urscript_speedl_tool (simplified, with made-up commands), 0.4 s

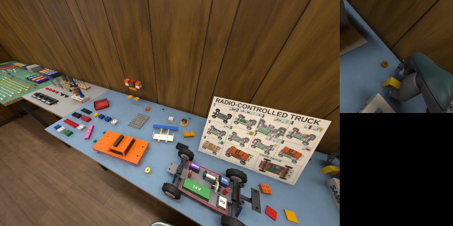R 720 505 208, 0 100 4, 14 -4 99, 24, tips 15 20 124, 15 73 125, 6 43 74, -10 40 66, -21 39 59. Base. Camera 1392, 0 67 74, 100 0 0

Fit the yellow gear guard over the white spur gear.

speedl(in_tool([0.000, -0.003, 0.042, 0.00, 0.00, 0.02]), a=5)
rq_move(191)
set_thumb([0.000, 0.000, 0.000])
set_index([0.000, 0.000, 0.000])
set_middle([0.000, 0.000, 0.000])
set_ring([0.000, 0.000, 0.000])
set_little([0.000, 0.000, 0.000])
set_base([0.000, 0.000, 0.000])
